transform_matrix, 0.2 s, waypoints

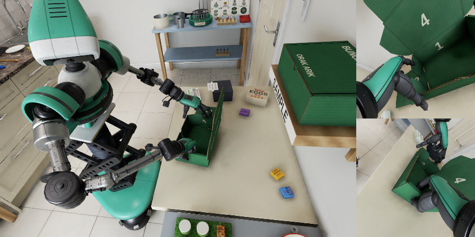R 531 -126 44, 19 3 -98, 12 99 6, 5, tips 14 34 123, 22 53 124, 6 53 122, -10 44 55, -22 42 51. L 543 99 74, 19 0 -98, -98 5 -19, 96, tips 13 23 118, 21 -104 125, 7 -116 123, -10 -40 66, -21 -39 59. Base. Camera 681 -636 784, -23 69 -69, 97 20 -11
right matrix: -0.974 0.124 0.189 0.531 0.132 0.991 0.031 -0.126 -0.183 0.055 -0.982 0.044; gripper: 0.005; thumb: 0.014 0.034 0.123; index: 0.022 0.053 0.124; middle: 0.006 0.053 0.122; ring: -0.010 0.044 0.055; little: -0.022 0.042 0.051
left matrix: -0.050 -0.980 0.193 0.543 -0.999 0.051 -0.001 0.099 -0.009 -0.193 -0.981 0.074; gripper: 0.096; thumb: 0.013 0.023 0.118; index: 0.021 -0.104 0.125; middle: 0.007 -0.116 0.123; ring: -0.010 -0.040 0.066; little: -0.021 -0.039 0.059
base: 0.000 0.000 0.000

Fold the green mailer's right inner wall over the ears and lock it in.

right matrix: -0.977 0.122 0.172 0.530 0.129 0.991 0.029 -0.126 -0.167 0.050 -0.985 0.028; gripper: 0.006; index: 0.023 0.055 0.124; middle: 0.006 0.056 0.122; ring: -0.010 0.044 0.056
left matrix: -0.049 -0.982 0.183 0.545 -0.999 0.050 0.000 0.100 -0.009 -0.183 -0.983 0.071; thumb: 0.012 0.023 0.118; index: 0.021 -0.106 0.124; middle: 0.007 -0.112 0.124; ring: -0.010 -0.040 0.065; little: -0.021 -0.040 0.059
